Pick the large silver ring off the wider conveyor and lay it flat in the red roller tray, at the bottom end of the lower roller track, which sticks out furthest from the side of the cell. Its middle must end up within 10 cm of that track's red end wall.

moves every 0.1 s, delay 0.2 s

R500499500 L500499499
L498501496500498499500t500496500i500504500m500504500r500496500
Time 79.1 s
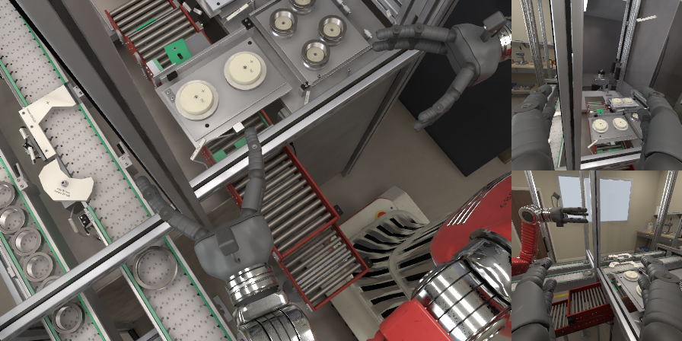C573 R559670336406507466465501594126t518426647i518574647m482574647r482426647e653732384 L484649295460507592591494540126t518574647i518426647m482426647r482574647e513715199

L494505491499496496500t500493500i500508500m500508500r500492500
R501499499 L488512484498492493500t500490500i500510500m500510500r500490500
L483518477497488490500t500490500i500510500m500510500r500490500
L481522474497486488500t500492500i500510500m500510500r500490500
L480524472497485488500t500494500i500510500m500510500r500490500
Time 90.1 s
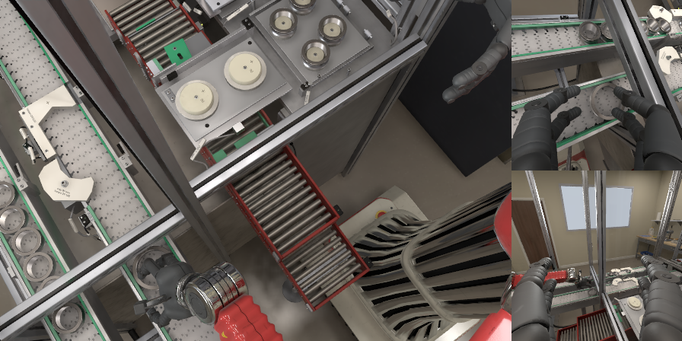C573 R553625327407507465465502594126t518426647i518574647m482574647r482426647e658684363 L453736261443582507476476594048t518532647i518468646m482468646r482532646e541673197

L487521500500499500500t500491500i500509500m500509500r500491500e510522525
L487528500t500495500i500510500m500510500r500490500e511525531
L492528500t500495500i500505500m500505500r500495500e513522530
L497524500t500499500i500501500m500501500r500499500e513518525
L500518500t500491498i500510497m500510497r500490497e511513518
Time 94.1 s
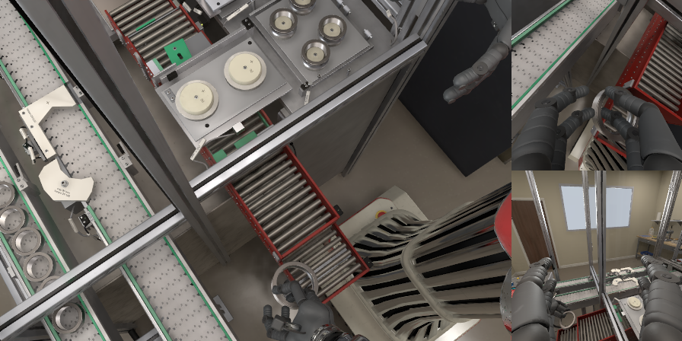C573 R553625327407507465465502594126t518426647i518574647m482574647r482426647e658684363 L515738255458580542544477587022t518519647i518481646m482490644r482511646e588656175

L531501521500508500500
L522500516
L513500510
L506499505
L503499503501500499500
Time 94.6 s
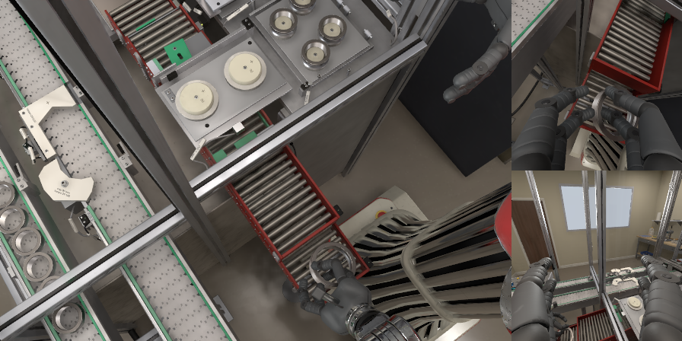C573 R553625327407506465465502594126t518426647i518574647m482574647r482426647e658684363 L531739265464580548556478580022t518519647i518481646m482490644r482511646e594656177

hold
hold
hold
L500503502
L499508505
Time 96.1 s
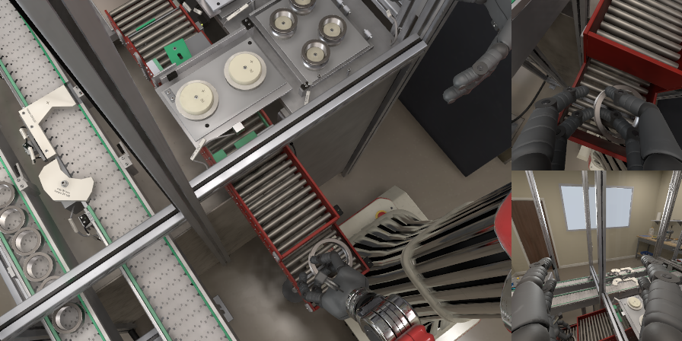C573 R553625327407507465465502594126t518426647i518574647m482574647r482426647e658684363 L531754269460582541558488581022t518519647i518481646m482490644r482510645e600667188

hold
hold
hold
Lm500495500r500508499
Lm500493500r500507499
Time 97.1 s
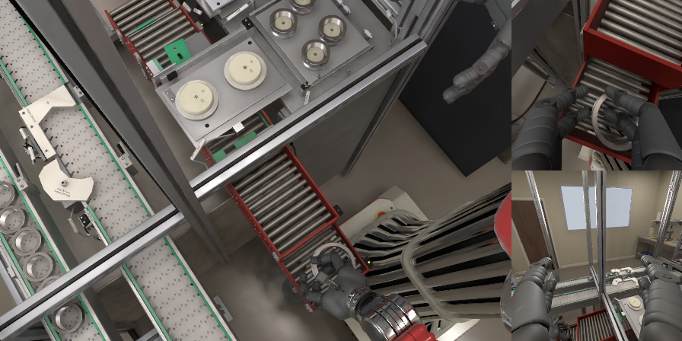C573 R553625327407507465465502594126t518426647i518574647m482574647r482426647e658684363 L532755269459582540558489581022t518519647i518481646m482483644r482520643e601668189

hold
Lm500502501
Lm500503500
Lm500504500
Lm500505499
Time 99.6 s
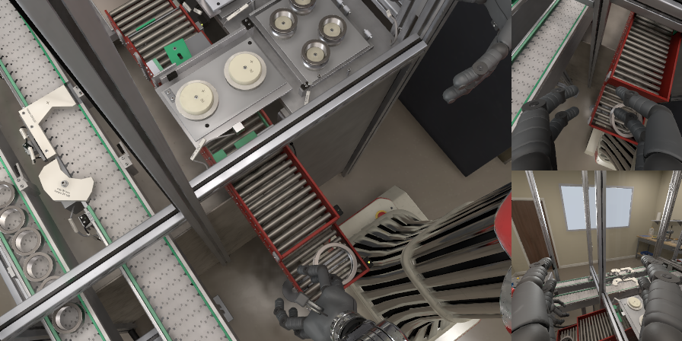C573 R553625327407507465465502594126t518426647i518574647m482574647r482426647e658684363 L520729259459582540558489581054t518535647i518465646m482464647r482535647e591652174

hold
hold
hold
hold
hold
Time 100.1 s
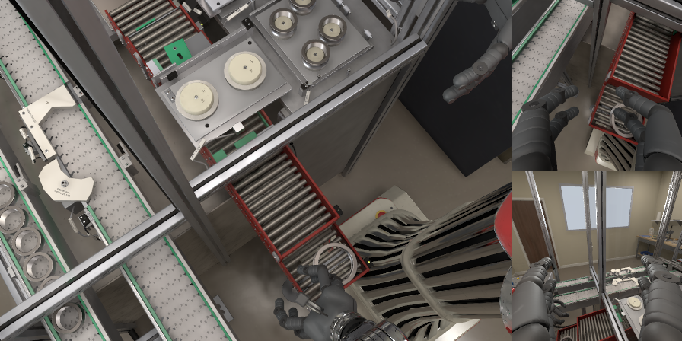C573 R553625327407507465465502594126t518426647i518574647m482574647r482426647e658684363 L520729259459582540558489581054t518535647i518465646m482464647r482535647e591652174

hold
hold
hold
hold
hold
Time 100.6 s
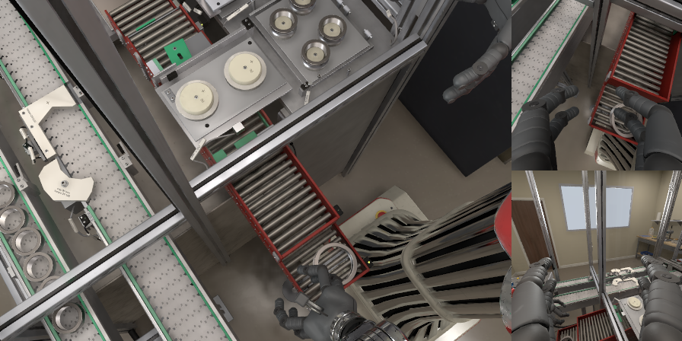C573 R553625327407507465465502594126t518426647i518574647m482574647r482426647e658684363 L520729259459582540558489581054t518535647i518465646m482464647r482535647e591652174

done
